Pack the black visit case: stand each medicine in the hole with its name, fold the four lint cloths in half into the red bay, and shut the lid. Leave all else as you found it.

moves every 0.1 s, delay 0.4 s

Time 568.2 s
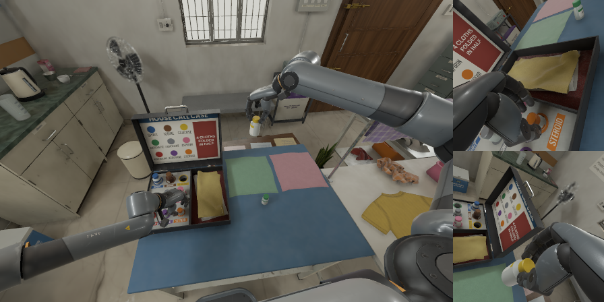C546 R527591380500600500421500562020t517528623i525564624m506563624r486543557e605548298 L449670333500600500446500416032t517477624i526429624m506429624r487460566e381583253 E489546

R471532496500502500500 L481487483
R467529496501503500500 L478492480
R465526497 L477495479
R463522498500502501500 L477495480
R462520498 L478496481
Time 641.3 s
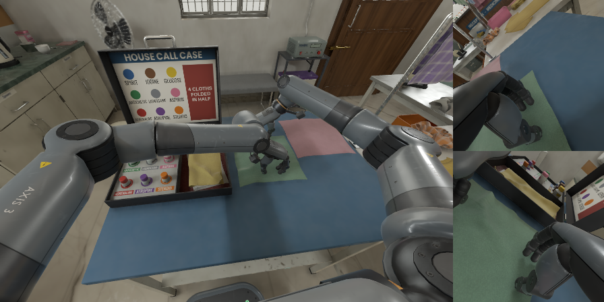C546 R536620386498600498401498487038t517520624i526574625m506574625r487540567e588564311 L541620344501600500401501488038t517480623i526426624m506426624r487460567e438553303 E489546

Rt501504500i500495500m500497500 Lt500496500i500502500m500502500
Rt500506500i499493500m500495500 Lt500494500i500504500m500504500
Ri499493500m500495500 Lm500504500
Rt500506500i499493500m500494500 Li500504500m500504500
Rt501506500i499492500m500494500 Lt500494499i500504500m500504500
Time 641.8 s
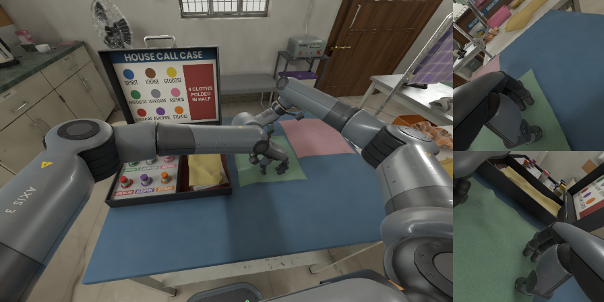C546 R536621386498600498401498487038t516519624i526574625m506574625r487540567e588564311 L540621344501600500401501488038t517480623i526426624m506426624r487460567e439553303 E489546

Ri499492499m500494499 Li500504500m500504500
Rt500507499i499492499m500494499 Li500504500m500504500
Rt500508499i499493499m500494499 Lt500495500i500504500m500504500
Rm500496500 Li500504500m500504500
Rt501502499i500495500m500496500 Lt500496500i500505500m500504500
